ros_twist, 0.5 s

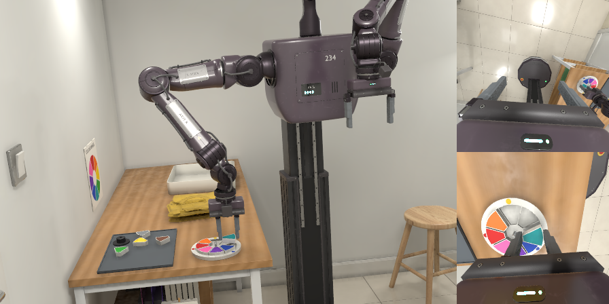R 183 -347 46, 0 0 -100, 10 99 0, 43. L 372 55 402, 0 0 -100, 0 -100 0, 110. Base. Camera 1740 -552 678, -96 14 -22, 16 98 -8

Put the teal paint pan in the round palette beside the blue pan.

right_twist: {linear: {x: 0.000, y: -0.001, z: -0.034}, angular: {x: 0.00, y: 0.00, z: 0.00}}
right_gripper: {position: 0.041}
left_twist: {linear: {x: 0.000, y: 0.000, z: 0.000}, angular: {x: 0.00, y: 0.00, z: 0.00}}
left_gripper: {position: 0.110}
cmd_vel: {linear: {x: 0.000, y: 0.000}, angular: {z: 0.000}}
